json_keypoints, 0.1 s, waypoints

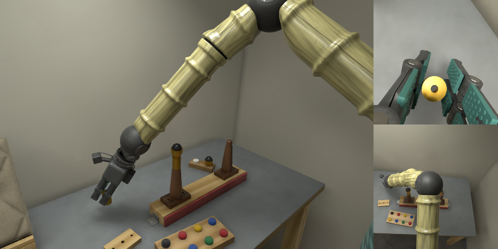R 826 79 87, 41 30 -86, 61 -79 2, 26. Camera 187 347 581, 66 -65 -36, -69 -72 3
{"arm": {"points": [776.6, 42.5, 189.9, 811.6, 97.1, 86.3, 840.1, 60.5, 87.0]}}

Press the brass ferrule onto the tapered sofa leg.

{"arm": {"points": [773.5, 6.0, 279.8, 821.5, 45.0, 176.5, 831.9, 27.9, 176.8]}}
